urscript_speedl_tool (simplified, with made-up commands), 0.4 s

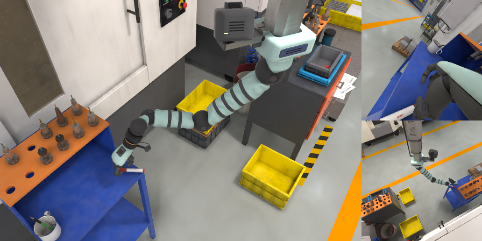R -272 1179 772, -5 100 5, -72 0 -70, 19, tips 16 23 108, 23 70 109, 5 43 74, -11 40 66, -27 38 59. Base. Camera 1241, -1 74 67, 100 1 0

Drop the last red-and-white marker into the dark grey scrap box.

speedl(in_tool([-0.024, -0.046, 0.054, -0.01, 0.10, -0.66]), a=5)
rq_move(205)
set_thumb([0.000, 0.000, 0.000])
set_index([0.000, 0.000, 0.000])
set_middle([0.000, 0.000, 0.000])
set_ring([0.000, 0.000, 0.000])
set_little([0.000, 0.000, 0.000])
set_base([0.000, 0.000, 0.000])
